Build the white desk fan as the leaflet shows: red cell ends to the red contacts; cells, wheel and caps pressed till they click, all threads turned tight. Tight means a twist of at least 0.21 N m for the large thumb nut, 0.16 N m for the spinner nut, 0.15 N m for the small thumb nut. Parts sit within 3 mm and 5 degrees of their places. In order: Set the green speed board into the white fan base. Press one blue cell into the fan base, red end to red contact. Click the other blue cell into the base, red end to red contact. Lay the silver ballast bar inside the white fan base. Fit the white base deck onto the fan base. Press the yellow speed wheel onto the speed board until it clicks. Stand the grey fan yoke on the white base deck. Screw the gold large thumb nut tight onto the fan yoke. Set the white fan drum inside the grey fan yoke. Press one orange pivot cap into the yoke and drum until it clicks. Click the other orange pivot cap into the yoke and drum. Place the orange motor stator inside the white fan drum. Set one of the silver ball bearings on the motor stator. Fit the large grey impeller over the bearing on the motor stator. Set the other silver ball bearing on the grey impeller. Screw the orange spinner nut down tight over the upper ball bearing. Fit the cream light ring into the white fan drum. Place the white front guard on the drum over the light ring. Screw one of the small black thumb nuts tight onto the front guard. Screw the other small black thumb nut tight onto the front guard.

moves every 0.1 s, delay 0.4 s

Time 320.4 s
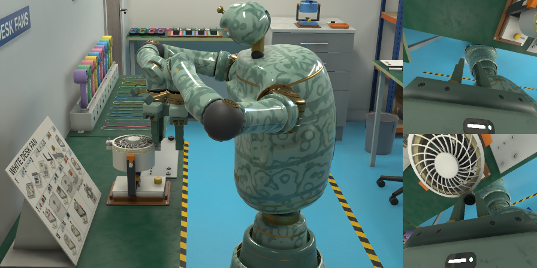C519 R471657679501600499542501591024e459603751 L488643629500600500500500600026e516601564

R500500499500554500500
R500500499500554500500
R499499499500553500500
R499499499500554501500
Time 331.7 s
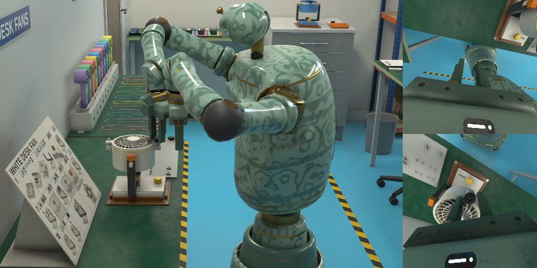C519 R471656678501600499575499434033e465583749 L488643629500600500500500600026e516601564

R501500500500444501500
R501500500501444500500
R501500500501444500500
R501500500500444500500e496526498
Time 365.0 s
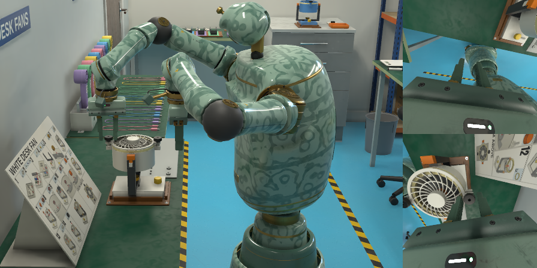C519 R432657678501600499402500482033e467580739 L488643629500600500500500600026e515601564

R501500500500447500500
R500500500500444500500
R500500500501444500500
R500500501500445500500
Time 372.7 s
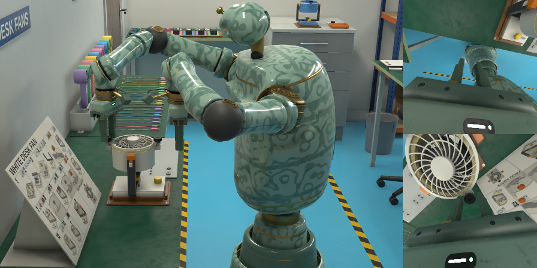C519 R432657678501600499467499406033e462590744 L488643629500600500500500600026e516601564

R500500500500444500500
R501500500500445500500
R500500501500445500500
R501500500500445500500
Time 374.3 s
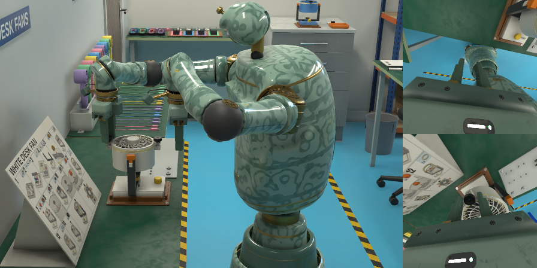C519 R432657678501600499522501597033e458619744 L488643629500600500500500600026e515601564

R500500500
R500500500500500500467
hold
hold
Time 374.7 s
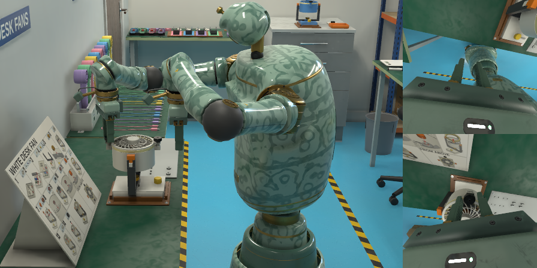C519 R432656678500600499456501590033e459623742 L488643629500600500500500600026e516601564

hold
R501499501500502500500
R501500501500508500500
R501501500500517500500
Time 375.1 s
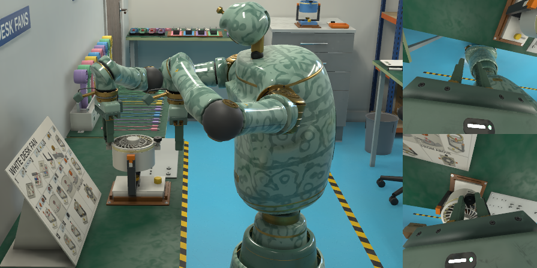C519 R432657678501600499454501589024e459624742 L488643629500600500500500600026e515601564

R500501500500534500500
R501500500500548500500
R501499500500554500500
R501499500500555500500
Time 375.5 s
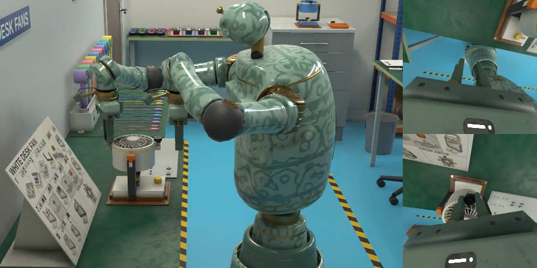C519 R432657678501600499461501592024e459623742 L488643629500600500500500600026e516601564

R500499500500556500500
R500499500500556500500
R500499500499556500500
R500499500499556501500
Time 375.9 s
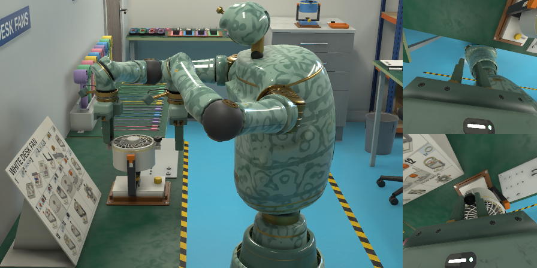C519 R432657678501600499528501596024e458617744 L488643629500600500500500600026e515601564

R501499500500556500500
R501499500500555500500
R500499500500555500500
R500498501500555500500
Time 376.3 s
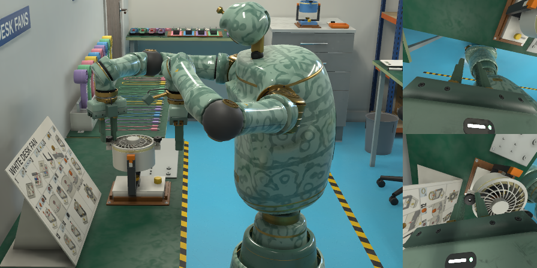C519 R432657678501600499584499554024e458609745 L488643629500600500500500600026e515601564

R500498500500556500500
R501498500499555500500
R501498500499555500500
R500498500499555500500
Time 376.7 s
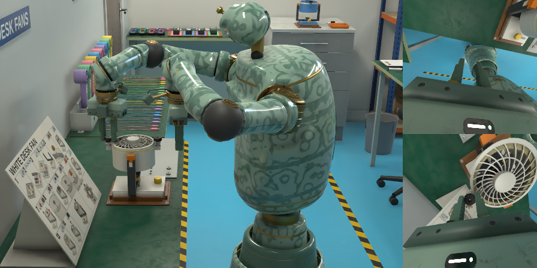C519 R432657678501600499594499466024e459602746 L488643629500600500500500600026e515601564

R500498500500555500500
R500498500500556500500
R500498500499555500500
R500498500499556500500
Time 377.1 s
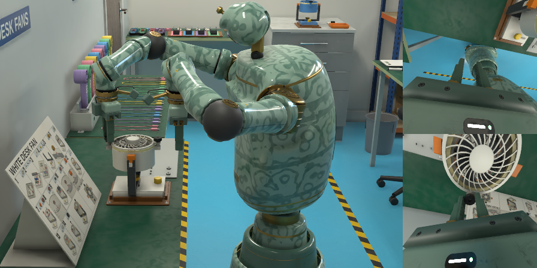C519 R432657678501600499549499413024e461594745 L488643629500600500500500600026e515601564

R500498500500556500500e504491496
R500498500500555500500
R500498500500555500500
R500498500500552500500
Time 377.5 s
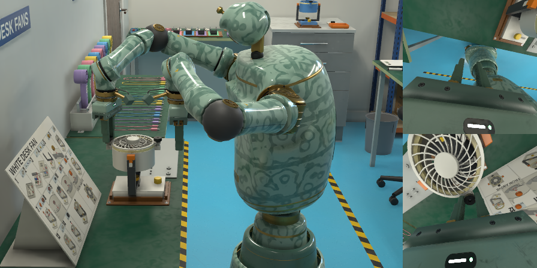C519 R433657678501600499470499404024e464587742 L488643629500600500500500600026e515601564

R500498500500533500500
R500498500500512500500
R500498501500502500500
hold
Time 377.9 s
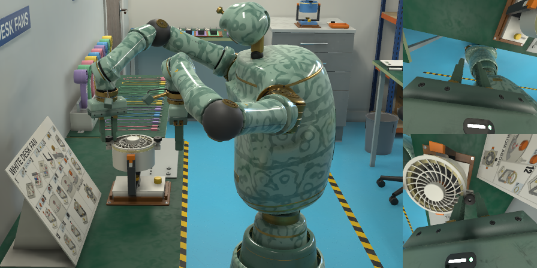C519 R433657678501600499410500456024e466583740 L488643629500600500500500600026e515601564

hold
R500498500500499500510
R500498500500499500509
hold
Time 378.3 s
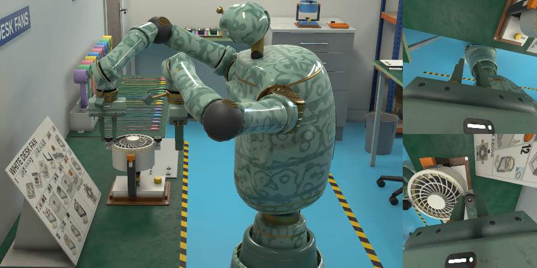C519 R433657678501600499401501485024e467580738 L488643629500600500500500600026e515601564

hold
R501500501500498500500
R501500501500492500500
R501499500500483500500
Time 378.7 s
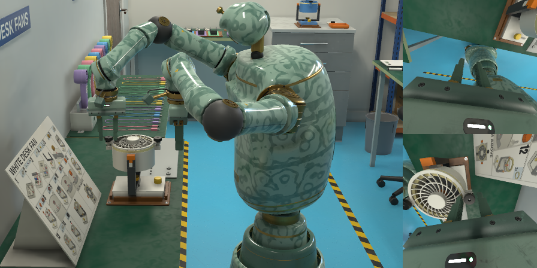C519 R432657678500600499401500485033e467580739 L488643629500600500500500600026e515601564

R501499500500467500500
R500499501500453500500
R500500501501446500500
R500500500501445500500
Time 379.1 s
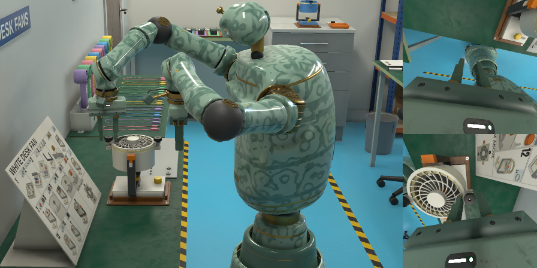C519 R432657678501600499403500477033e467580739 L488643629500600500500500600026e515601564

R501500500500445500500
R501500500500446500500
R501500501500445500500
R500500500500446500500
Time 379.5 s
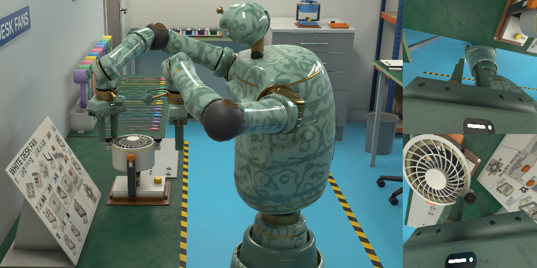C519 R432657678501600499439500421033e464586742 L488643629500600500500500600026e516601564

R500500500500445500500
R501500500500445500500
R501500500500445501500
R501500500500445501500
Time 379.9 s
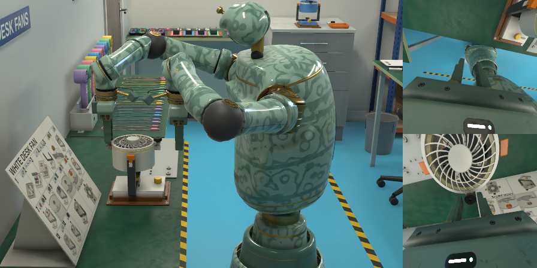C519 R432657678501600499514499401033e461594745 L488643629500600500500500600026e516601564

R501500500501446500500
R501500500501446500500
R501500500500445500500
R501500500500445500500
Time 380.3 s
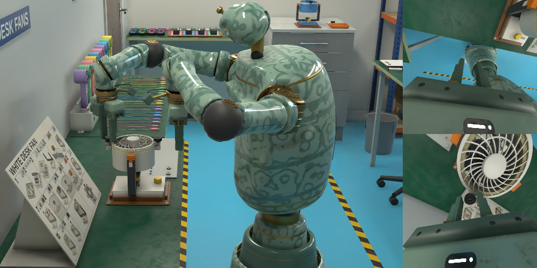C519 R432657678501600499575498434033e459602746 L488643629500600500500500600026e516601564

R500500501500445500500
R500500500500446500500
R501500500500446501500
R501500500500445501500
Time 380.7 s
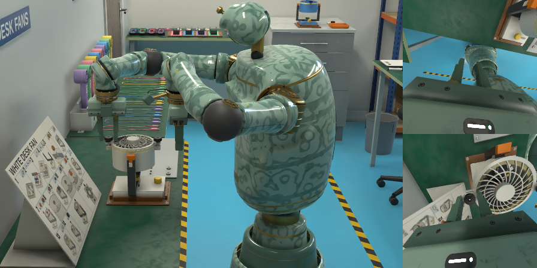C519 R432657678501600499598499518033e458609746 L488643629500600500500500600026e516601564

R501500500500445500500
R501500500500445500500
R501500500500444500500
R501499500500448500500
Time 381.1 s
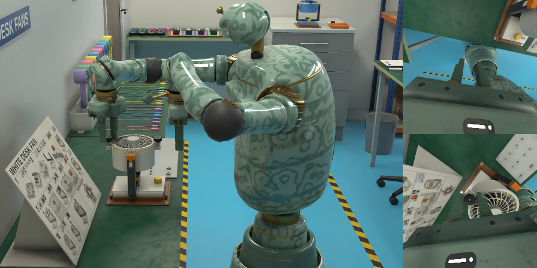C519 R432657678501600499556501583033e458616745 L488643629500600500500500600026e516601564

R500499500500468500500e500503498
R500500500500488501500
hold
R501499500500500500467
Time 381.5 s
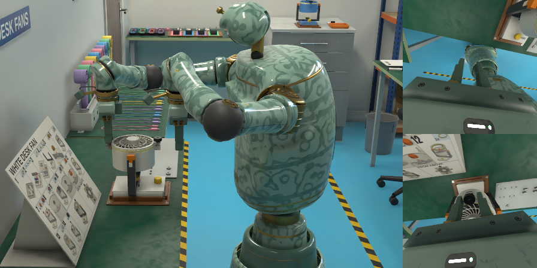C519 R432657678501600499479501598033e459622743 L488643629500600500500500600026e515601564

R501499500
hold
hold
R501500500500502500500
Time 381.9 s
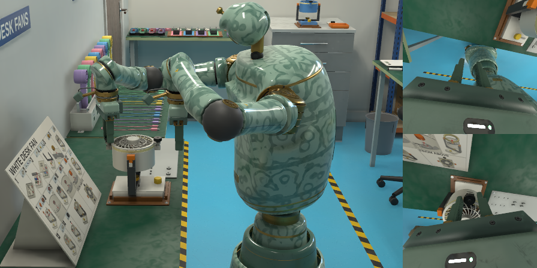C519 R432657678500600499460501592033e459623742 L488643629500600500500500600026e515601564

R501500500500508500500
R501501500500517500500
R500501500500533500500
R500500500500547500500
R501500501500553500500
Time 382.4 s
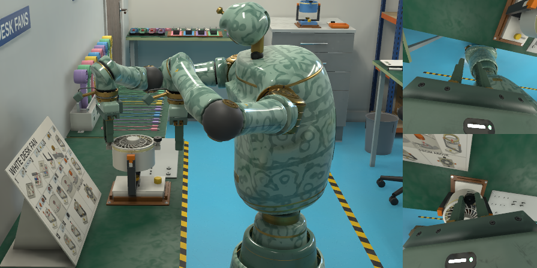C519 R432657678501600499461501592024e459623742 L488643629500600500500500600026e515601564

R501499501500554500500
R501499500500555500500
R500499500500555500500e501486502
R500499500500555500500
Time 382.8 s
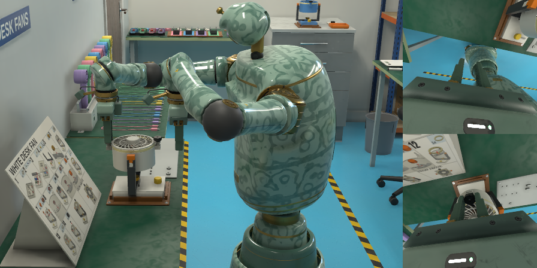C519 R432657678501600499505501600024e458619744 L488643629500600500500500600026e515601564

R500499500499555500500
R501499500499555500500
R501499500500554500500
R500499500500555500500
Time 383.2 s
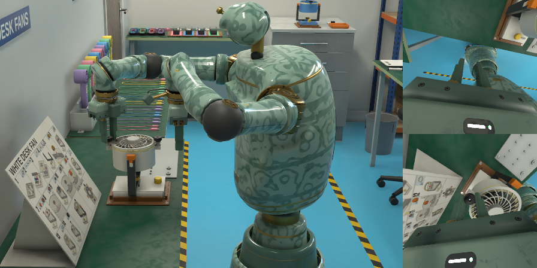C519 R432657678501600499575500566024e458611745 L488643629500600500500500600026e515601564

R500499500500556500500
R501498500500555500500
R501498500500555500500
R501498500500554500500
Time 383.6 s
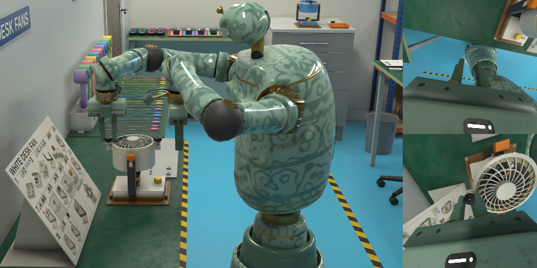C519 R432657678501600499600499502024e459604746 L488643629500600500500500600026e516601564

R500498500499555500500
R500499500499555500500
R500499500499555500500
R501498500500554500500
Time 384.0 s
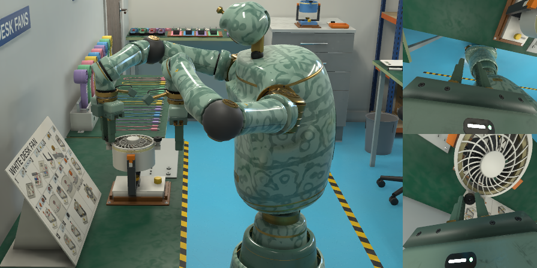C519 R432657678501600499563499423023e460597745 L488643629500600500500500600026e516601564

R501498500500554500500
R500499500499554500500e504490497
R500499500500555500500
R500499500500554500500
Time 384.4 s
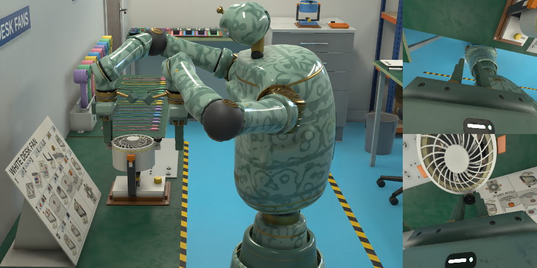C519 R432657678501600499487499401023e462590743 L488643629500600500500500600026e516601564

R500498500500551500500
R500498500500533501500
hold
R500498500500502500500
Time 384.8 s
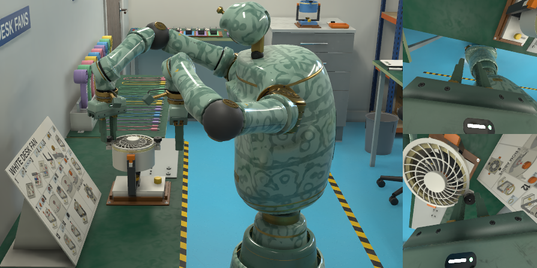C519 R432657678501600499420500440023e465585741 L488643629500600500500500600026e516601564

hold
hold
R500498500500499500510
hold
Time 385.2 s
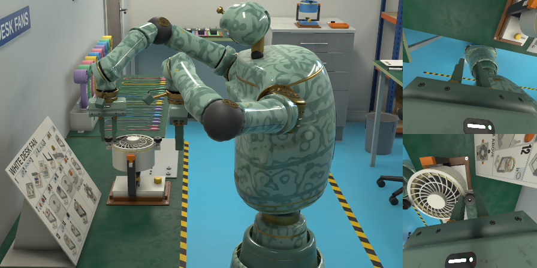C519 R433657678501600499401500485023e467580739 L488643629500600500500500600026e515601564

hold
hold
R501500500500499500500
R501500501500492500500
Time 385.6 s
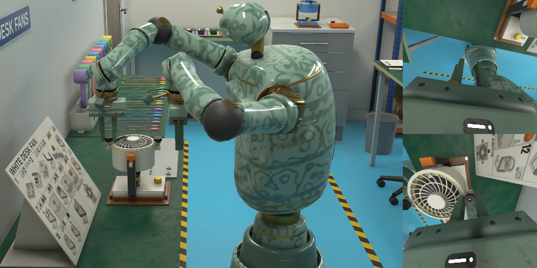C519 R432657678501600499401501485031e467580739 L488643629500600500500500600026e516601564

R501499501500483500500
R500499501500468500500
R500499500500455500500
R501500500500449500500
